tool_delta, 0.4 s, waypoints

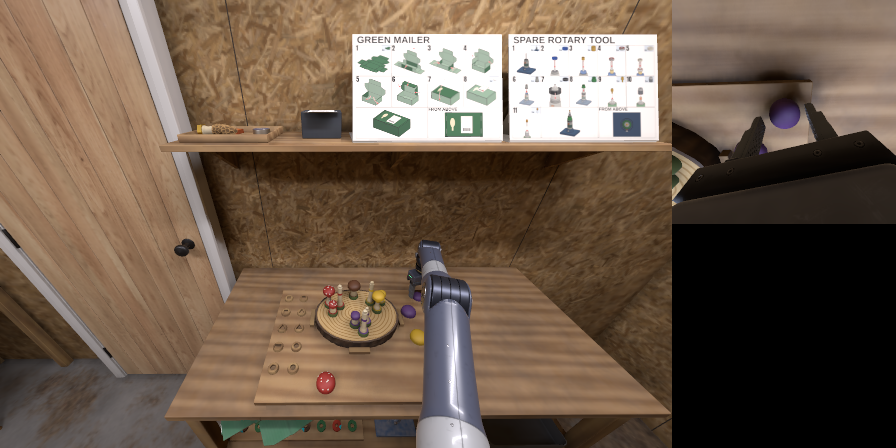R 347 717 680, 0 100 -1, 96 0 27, 59. Base. Camera 760, 0 49 87, 100 0 0

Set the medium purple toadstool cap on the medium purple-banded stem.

R500500511 B500500500
